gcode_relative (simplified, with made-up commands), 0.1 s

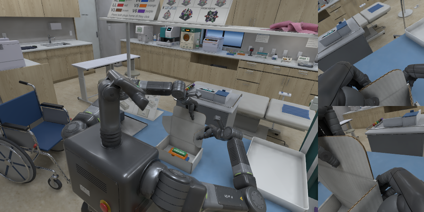R 552 -114 170, -19 75 -64, 97 24 -1, 40, tips 13 14 124, 21 69 126, 4 69 125, -12 68 122, -28 70 109. L 567 -59 259, -2 -21 -98, -100 7 0, 0, tips 16 -40 124, 22 -52 125, 4 -52 124, -12 -50 121, -27 -50 109. Base. Camera -323 -386 788, 75 48 -45, 55 -83 4

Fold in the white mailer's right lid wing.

T1 G91 G1 X0.9 Y1.6 Z0.5 A1.1 B0.2 C-1.4 S9.9
T1 M100 (thumb) 0.9 10.0 -3.0
T1 M100 (index) 0.0 -5.0 -1.0
T1 M100 (middle) 0.0 -2.0 -1.0
